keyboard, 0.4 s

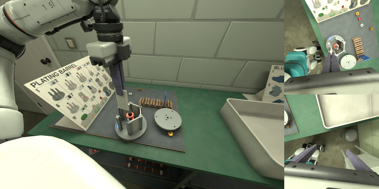R 462 200 -7, 0 100 0, 85 0 -53, 128. L -79 205 284, 1 100 1, 38 -1 93, 3. Head 32 38. Camera 489, 0 62 79, 100 0 0

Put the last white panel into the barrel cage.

L> a8 f39 s11 e5 x3
